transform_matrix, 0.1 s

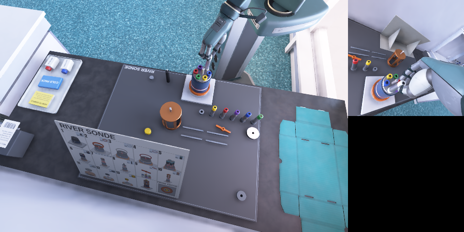R 228 -378 236, 0 0 -100, 37 -93 0, 13, tips 15 31 124, 24 59 126, 7 59 125. Base. Camera 621 -610 732, -35 7 -93, 25 97 -2
matrix: 0.929 0.370 0.002 0.228 0.370 -0.929 0.001 -0.378 0.002 0.000 -1.000 0.236; gripper: 0.013; thumb: 0.015 0.031 0.124; index: 0.024 0.059 0.126; middle: 0.007 0.059 0.125
base: 0.000 0.000 0.000

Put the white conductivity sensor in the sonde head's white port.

matrix: 0.929 0.369 0.001 0.228 0.369 -0.929 0.000 -0.378 0.001 0.000 -1.000 0.243; gripper: 0.023; thumb: 0.015 0.026 0.124; index: 0.024 0.067 0.126; middle: 0.007 0.066 0.125
